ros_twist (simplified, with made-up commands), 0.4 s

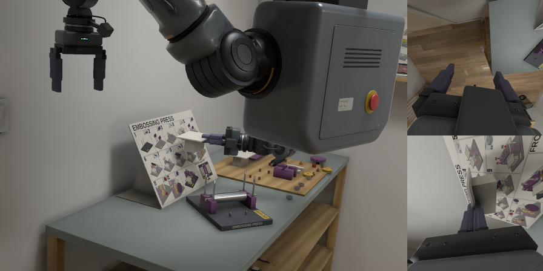R 646 -303 1060, 76 65 0, 0 0 -100, 5. L 431 315 1300, 0 0 -100, 0 -100 0, 94. Base. Camera -557 840 1459, 71 -67 -23, -67 -74 8

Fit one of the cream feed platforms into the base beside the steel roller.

right_twist: {linear: {x: 0.000, y: 0.000, z: 0.000}, angular: {x: 0.00, y: 0.00, z: 0.00}}
right_gripper: {position: 0.000}
left_twist: {linear: {x: 0.000, y: 0.000, z: 0.000}, angular: {x: 0.00, y: 0.00, z: 0.00}}
left_gripper: {position: 0.094}
cmd_vel: {linear: {x: -0.071, y: 0.209}, angular: {z: 0.016}}
